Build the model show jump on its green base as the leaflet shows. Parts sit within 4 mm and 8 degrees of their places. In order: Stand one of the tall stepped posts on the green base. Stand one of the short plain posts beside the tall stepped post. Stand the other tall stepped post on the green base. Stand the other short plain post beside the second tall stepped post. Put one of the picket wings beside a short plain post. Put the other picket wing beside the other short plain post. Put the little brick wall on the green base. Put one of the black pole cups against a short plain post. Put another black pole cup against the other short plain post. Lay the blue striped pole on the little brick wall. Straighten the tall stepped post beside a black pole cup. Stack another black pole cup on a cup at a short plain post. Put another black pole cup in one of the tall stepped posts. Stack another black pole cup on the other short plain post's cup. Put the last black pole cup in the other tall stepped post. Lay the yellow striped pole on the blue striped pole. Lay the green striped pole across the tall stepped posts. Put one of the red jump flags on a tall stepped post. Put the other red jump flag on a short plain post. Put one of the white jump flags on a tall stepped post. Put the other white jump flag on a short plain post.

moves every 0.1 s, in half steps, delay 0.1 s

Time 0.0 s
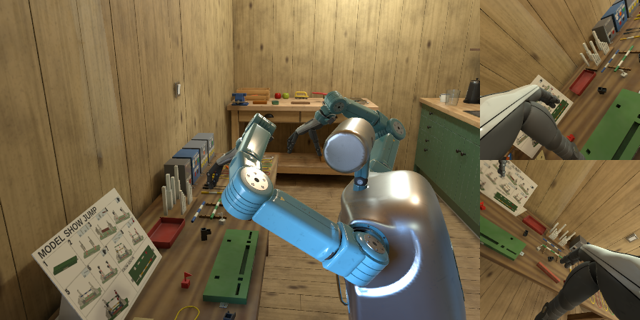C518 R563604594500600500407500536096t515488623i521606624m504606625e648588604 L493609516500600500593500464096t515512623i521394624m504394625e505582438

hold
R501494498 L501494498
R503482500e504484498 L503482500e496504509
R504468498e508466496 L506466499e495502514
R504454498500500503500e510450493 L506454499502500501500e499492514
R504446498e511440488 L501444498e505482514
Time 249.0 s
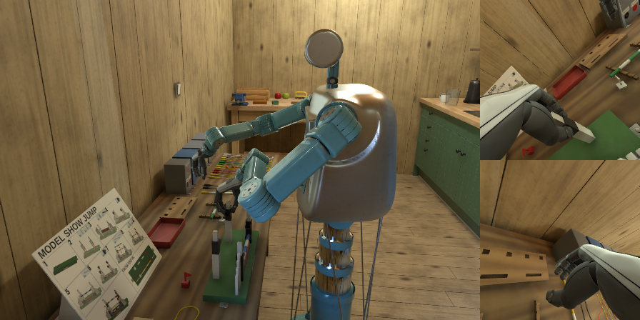C518 R454644641500600500435500576033t515523624i521571625m504571625e532591663 L488647557499600499600501490019t516473625i521439626m504438626e514606482

Lt500501500i500498500m500497500
Lt500502500i500497500m500497500
Lt500507500i500491500m500492500
Lt500505500i500493500
Lt500502500m500496500
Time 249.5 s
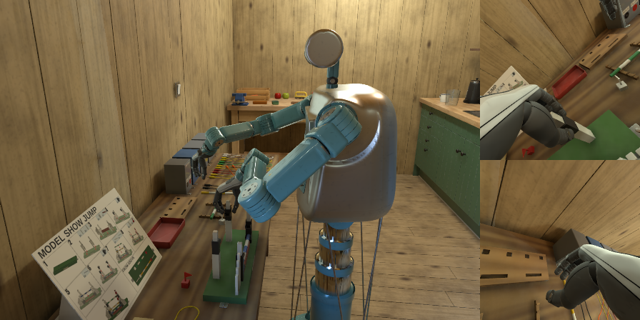C518 R454644641500600500435500576033t515523624i521571625m504571625e532591663 L488648557499600499600501490030t516477625i521432626m504432626e514606482

hold
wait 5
L500498500
L500490500
L500478500
L500458500
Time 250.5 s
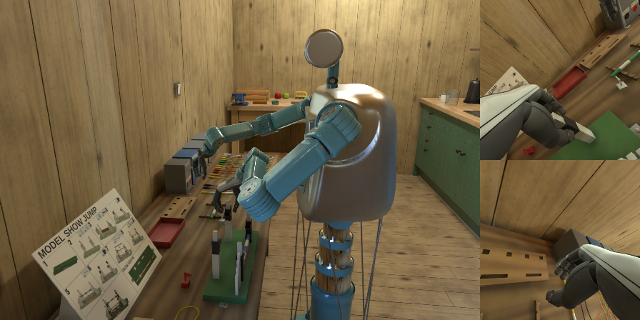C518 R454644641500600500435500576033t515523624i521571625m504571625e532591663 L488646557499600499600501490033t516478625i521430626m504430626e514606482

L498436499e479474504
L490430493500508500500e476466492
L479442482500518500500e484462468
L469462472500528500500e495462446
L462480464500534500500
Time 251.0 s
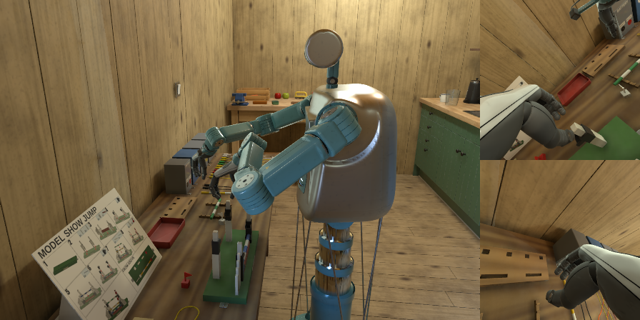C518 R454644641500600500435500576033t515523624i521571625m504571625e532591663 L486632555499600499598501482033t516477625i521430626m504430626e509599480

L463502465500538500500
L469526472501538498500
L477538481501530498500
L488540489500520500500
L496530495500510500500
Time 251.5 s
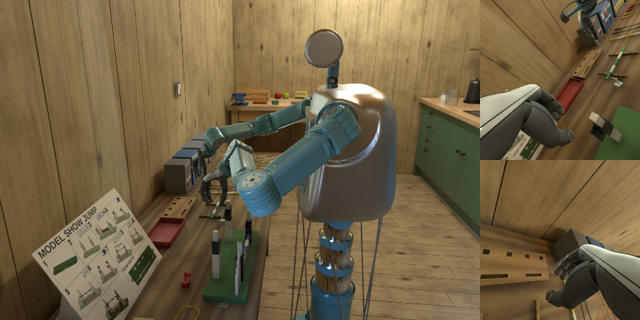C518 R454644641500600500435500576033t515523624i521571625m504571625e532591663 L478635547499600500588501453033t516477625i521430626m504430626e513593464

hold
L500504500
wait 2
Rt500499501i500502501m500499499
Rt500492502i499510502m501491494
Rt500480502i497523502m501476477
Rt500471499i495526499m502476462
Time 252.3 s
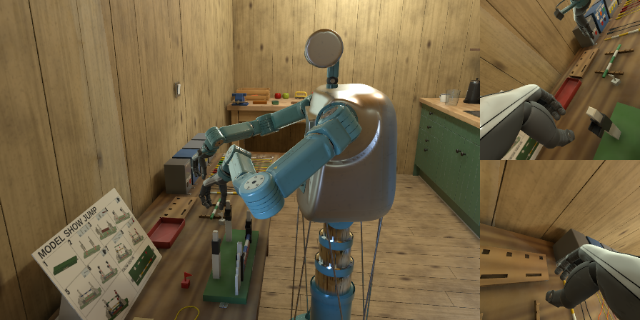C518 R454644641500600500435500576035t514521625i521574626m504568624e532591663 L478638547499600500587501450033t516477625i521430626m504430626e514594463

Rt501473497i497524496m500485462
Ri497515496m501494472
Ri498509497
Rm500499494
hold
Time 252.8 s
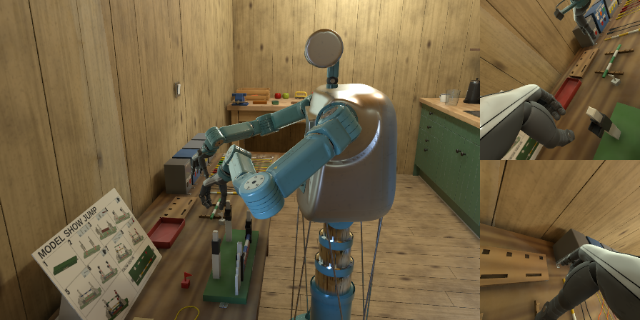C518 R454644641500600500435500576070t515489623i517604624m506544577e532591663 L478638547499600500587501450033t516477625i521430626m504430626e514594463

B501497500
B502492500
B503489500
B502492500
hold
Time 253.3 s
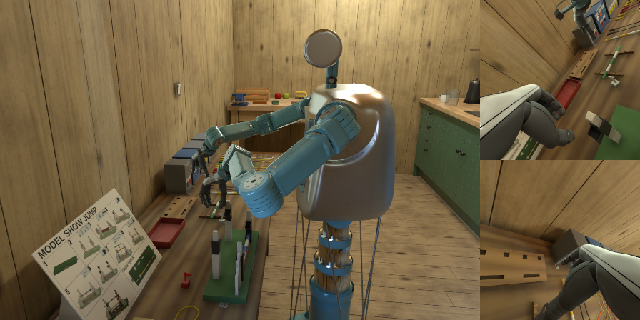C518 R454644644500600500435500576072t515488623i516605624m506544575e531591666 L477638550499600500587501451033t516477625i521430626m504430626e514594466

hold
hold
hold
hold
hold
